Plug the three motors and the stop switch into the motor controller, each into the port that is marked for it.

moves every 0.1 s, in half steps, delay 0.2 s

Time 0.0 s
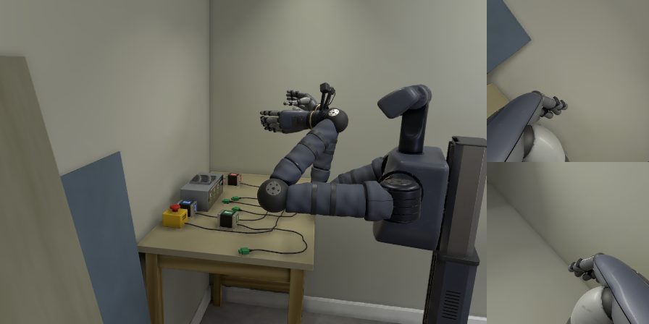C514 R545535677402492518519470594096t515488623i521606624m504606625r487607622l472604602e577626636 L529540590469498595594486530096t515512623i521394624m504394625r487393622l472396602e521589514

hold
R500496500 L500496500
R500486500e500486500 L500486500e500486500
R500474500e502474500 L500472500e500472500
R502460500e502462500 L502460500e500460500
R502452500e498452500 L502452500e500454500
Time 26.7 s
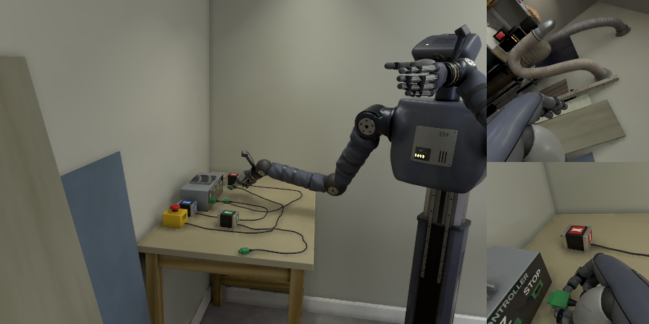C514 R488641701429570510514501599010t515529624i515563626m507545563r490543556l478542551e594619642 L588502490400498506506486599096t515512623i521394624m504394625r487393622l472396602e656551455

R487506509
hold
R500500500
hold
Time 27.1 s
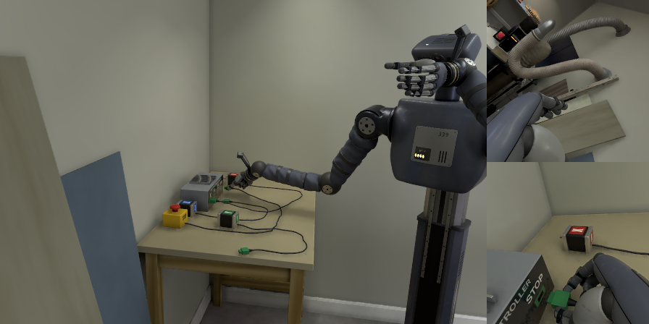C514 R485643703430570513518500598010t516529624i515564626m507545563r490543556l478542551e588617641 L588502490400498506506486599096t515512623i521394624m504394625r487393622l472396602e656551455

R500500498
R494500499499502496500
R487498499501504494500
R484498501501504494500
R484500501501502496500
R482498502
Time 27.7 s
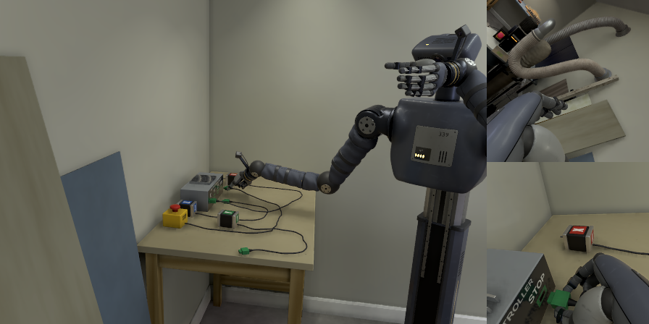C514 R483643703432572514520499598010t516529624i515564626m507545563r490543556l478542551e585616641 L588502490400498506506486599096t515512623i521394624m504394625r487393622l472396602e656551455

R482498504
R488498502
Rt503510498i502489497
Rt503512497i502487496
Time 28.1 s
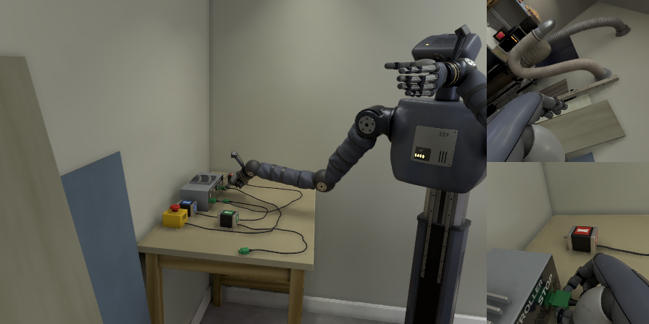C514 R480643704433573515521499598010t514529624i515564626m507545563r490543556l478542551e581614641 L588502490400498506506486599096t515512623i521394624m504394625r487393622l472396602e656551455

Rt503514496i502485495
Rt503516495i503483494
Rt504518494i503482493
Rt504519494i503481493
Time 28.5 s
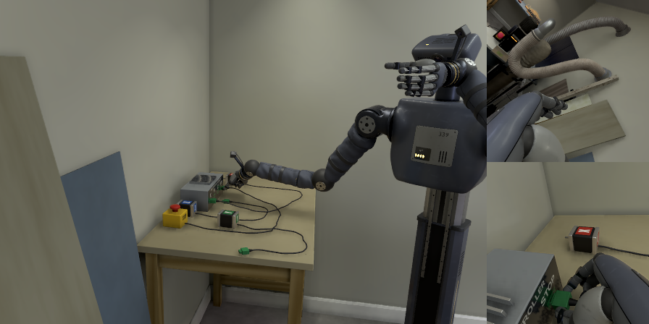C514 R480643704433573515521499598009t514530624i515563625m507545563r490543556l478542551e581614641 L588502490400498506506486599096t515512623i521394624m504394625r487393622l472396602e656551455

hold
R496500499500502500500t504524491i504476490
R491500496500508500500t506536483i507464482r499500501
R484500493500512500500t507539481i508462480
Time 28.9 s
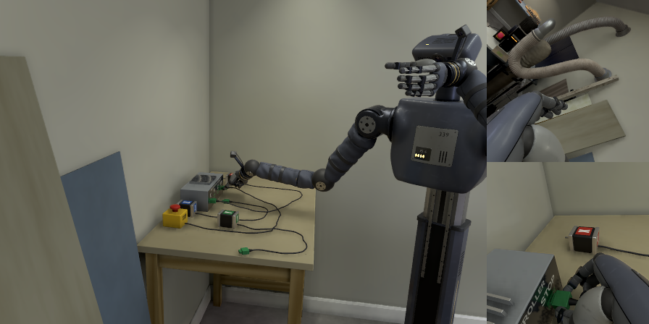C514 R480643704433573515521499598009t515530624i515563625m507545563r490543556l478542551e581614641 L588502490400498506506486599096t515512623i521394624m504394625r487393622l472396602e656551455

R478502492500512500500i508461479
R474502493500510502500t508537482r500500499
R468502494500508502500t507535483i508460479
R469504498t506533485i508461481
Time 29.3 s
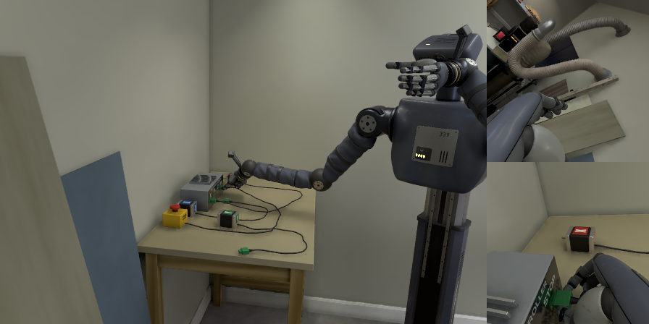C514 R479643703435573521529498596007t512533623i515565625m507545563r490543556l478542551e576613638 L589502490400498506506486599096t515512623i521394624m504394625r487393622l472396602e656551455

R473504497t507530486i507461482
R473504497
L490502502
Rt508528488i507461482
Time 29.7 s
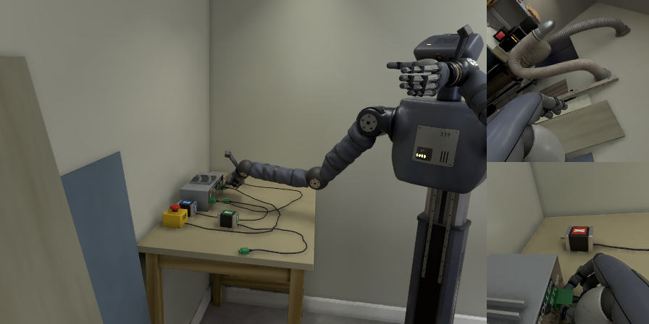C514 R477643703436573523533499595006t510535622i515567626m507545563r490543556l478542551e573611638 L589502490400497506506486599096t515512623i521394624m504394625r487393622l472396602e656551455

hold
Rt508527488i507461483
R477504499t506519493i505472490
R492502500500498500500t502506498i501491498
R502500502500500500500t500499500i500501500 L486502503
R502500502t500498500i500501500
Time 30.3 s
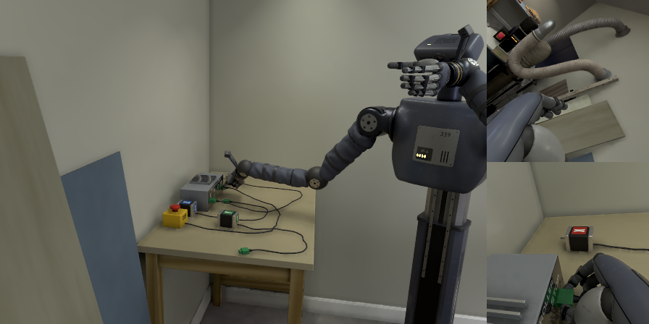C514 R477643703436573523533499594006t510536622i515568626m507545563r490543556l478542551e574612637 L589502490400497506506486599096t515512623i521394624m504394625r487393622l472396602e656551455

R504498497t500499500 L498500498
R513490495t500498500i500500499
R523482491t501490501i500505499m500499502r500499502l500499501e525514503 L502500500
R534476477t503487502i501507499m500499506r500499504l500499504e538522498
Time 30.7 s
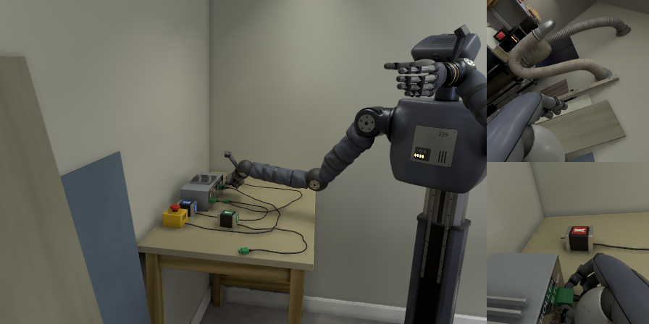C514 R477642702436573523533499594009t510534622i515572626m507545563r490543556l478542551e575613637 L588502490400498506506487599096t515512623i521394624m504394625r487393622l472396602e656551455

R543474461500496502500t504488502l500499503e549530490
R549478441499490504500i501500500m499500506r500499506l501499505e565538480
R551486428499484504500t502497501i500497500m499500506r500500504l501500503e573540479
R545498421499480504500r500501503l500500503e574536474
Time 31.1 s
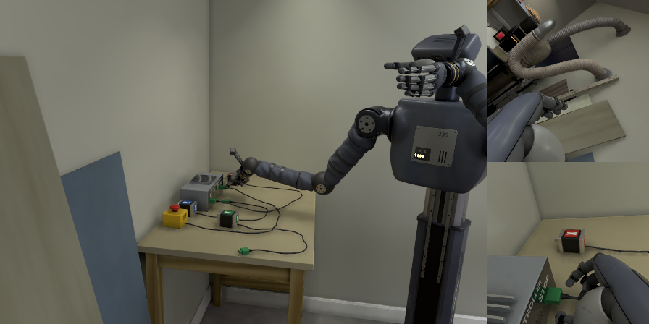C514 R485637696435573522531499595025t513521624i515578625m507544568r490542560l478540554e586619635 L587502490400498506506486599096t515512623i521394624m504394625r487393622l472396602e656551455

R535508423501480506500t501499500r500500502l500500502e568528474 L502498500
R523516434501486504500m500500501e552520475
R512520449498490502500
R499520467498494502500r500499501l501500501
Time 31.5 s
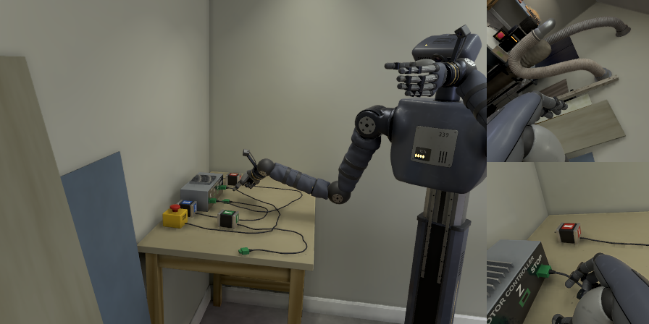C514 R494637680430570513518500598026t515519624i515575625m506544574r490542564l478540558e600625630 L588502490400498506506486599096t515512623i521394624m504394625r487393622l472396602e656551455

R492518483
Rr500499501
Rl500499501
hold
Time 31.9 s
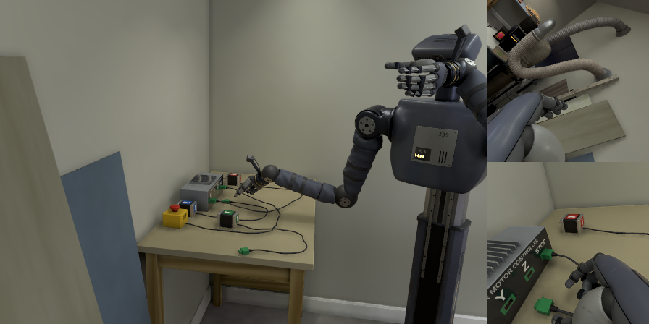C514 R494641674429570511515500599026t515518624i515575625m506544574r490540565l479540559e601626627 L588502490400498506506486599096t515512623i521394624m504394625r487393622l472396602e656551455

hold
R488508502
R475518505502502500500t500502500i499498500
R462530506t500505500i500495500l501500499
R458538507502502500500t500503500i500497500l501500500
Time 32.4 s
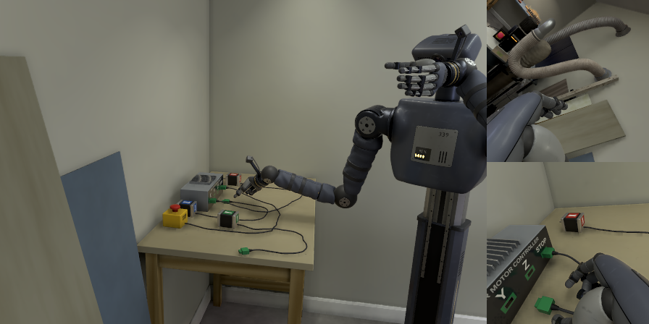C514 R492642674429569511515500599026t515518624i515575625m506544574r490540566l478539560e599626627 L588502490400498506506486599096t515512623i521394624m504394625r487393622l472396602e656551455

R466536505500502500500t500503500i500496500
R482528504t501510498i501490498m500500498r500501498l500500498
R494514501t500502500i500497500m500500501r500501500l500501500
Rt500498501i500503501m500500501r500500501l500500501
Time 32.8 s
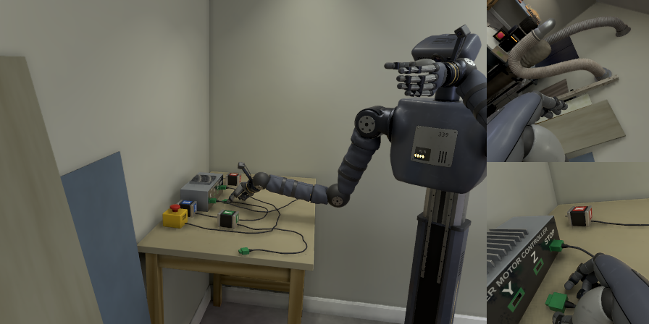C514 R484650675429570512517500599019t515523624i515571625m506543574r490540566l479539560e592625626 L588502490400498506506486599096t515512623i521394624m504394625r487393622l472396602e656551455

Rt499494501i499505501l500500501
R500502500t499501501i499496500
Rt499504500
Rt499505500i500494500
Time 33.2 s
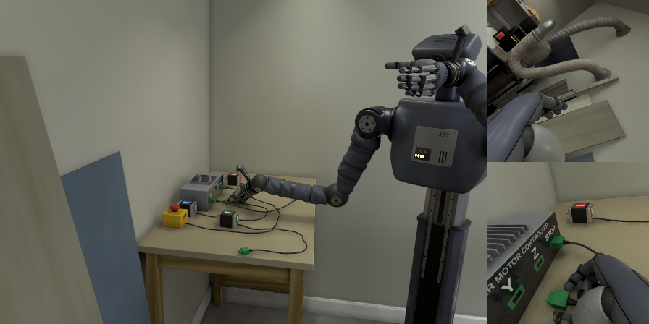C514 R484650676429569512517500599018t516524624i515571626m506543574r490540566l479539560e592625626 L588502490400498506506486599096t515512623i521394624m504394625r487393622l472396602e656551455

Rt499506500i500494500
Rt499505500i500494500
Rt499501499i500497499
Rt500508497i501490497m500500499r500500499l500500499
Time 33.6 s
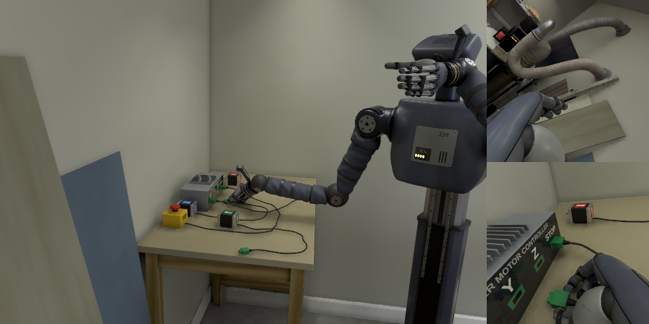C514 R484650676429569512517500599011t516528625i515565626m506543574r490540566l479539560e592625626 L588502490400498506506486599096t515512623i521394624m504394625r487393622l472396602e656551455

Rt501516495i503484494m500500497r500500497l501500497
Rt501521493i503481493 L500500500
Ri503481493m500500497r500500497l501501497
Rm500500497r500500497
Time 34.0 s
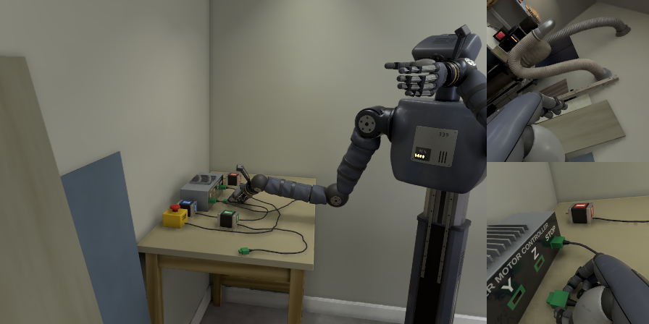C514 R484650676429569512517500599009t516529624i515563625m506544572r490540564l479539557e592625626 L588502490400498506506486599096t515512623i521394624m504394625r487393622l472396602e656551455

Rm500500497r500500497l500500498
Rt501519494m500500497r500500497l500500498
R500500500
R500486502m500500497r500501497l500501498e500498508
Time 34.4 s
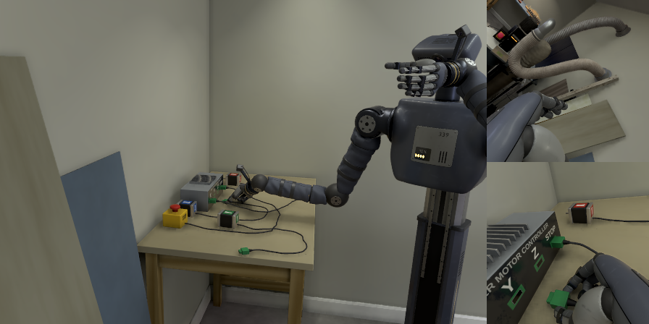C514 R484650676429569512517500599009t516529624i515563625m506544568r490540560l479540554e592625626 L588502490400498506506486599096t515512623i521394624m504394625r487393622l472396602e656551455

R499470506t501517495i503484495m500500497l500501498e497496513
R499456516500502500500t500511497i501490497m500500497r500501498l500501498e493492516
R502456528500502498500t500509498i501492498m500500497r500501498
R500468539502502498500m500501498l500501499
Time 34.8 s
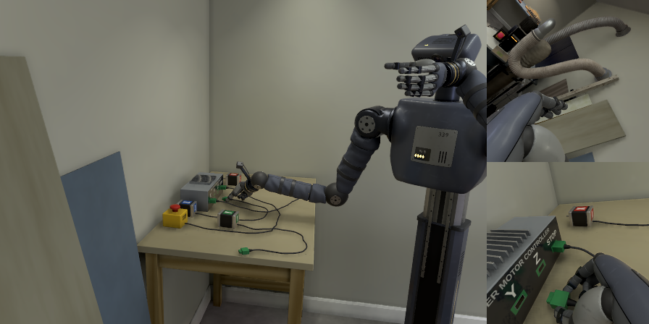C514 R484646677430570513517500598009t516529624i515563625m506544565r490541557l478541552e592624628 L588502490400498506506486599096t515512623i521394624m504394625r487393622l472396602e656551455

R495486544502502498500r499501499
R489504537r499502499
R487512525
R490510512
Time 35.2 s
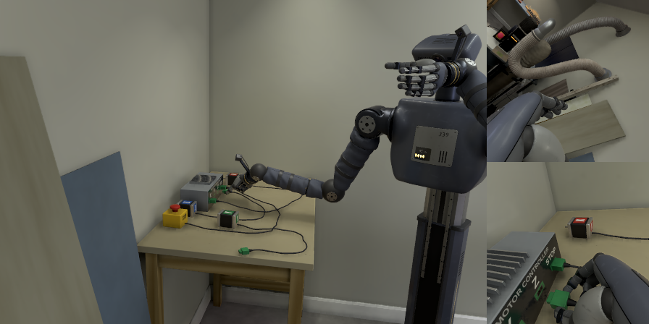C514 R483642685431571514519499598010t515529624i515564625m506545563r490542556l478542551e589621632 L588502490400498506506487599096t515512623i521394624m504394625r487393622l472396602e656551455

R496502503500502500500
hold
hold
R496498501500500498500
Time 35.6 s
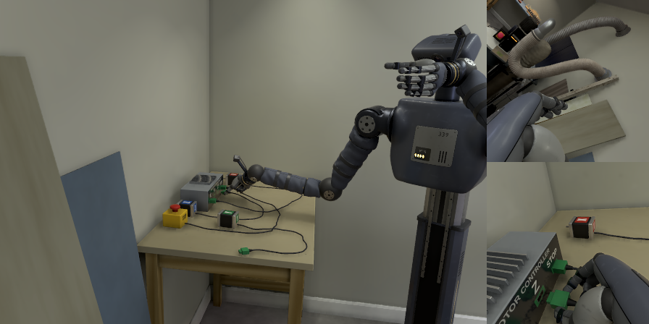C514 R482643687431571514519499598010t515529624i515564625m506545563r490543556l478542551e587621632 L588502490400498506506486599096t515512623i521394624m504394625r487393622l472396602e656551455

R490498500499502496500
R486498501
R484498501502500498500
R482498502
